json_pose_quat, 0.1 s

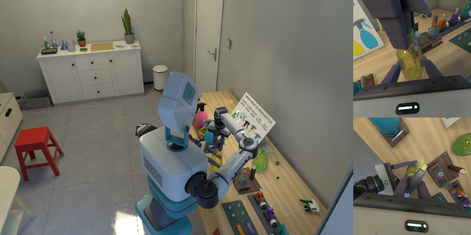R 444 104 183, 0 0 -100, 37 -93 0, 31. L 455 90 70, 54 -63 -56, -76 -65 0, 69. Base. Camera -428 -734 1239, 46 68 -57, 82 -57 -2
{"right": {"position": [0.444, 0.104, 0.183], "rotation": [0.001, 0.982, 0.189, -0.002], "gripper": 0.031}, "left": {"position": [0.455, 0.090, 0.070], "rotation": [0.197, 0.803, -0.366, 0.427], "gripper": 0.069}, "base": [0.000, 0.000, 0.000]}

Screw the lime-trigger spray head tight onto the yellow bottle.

{"right": {"position": [0.444, 0.103, 0.183], "rotation": [0.005, 0.999, -0.041, 0.000], "gripper": 0.023}, "left": {"position": [0.454, 0.090, 0.069], "rotation": [0.194, 0.803, -0.367, 0.428], "gripper": 0.064}}
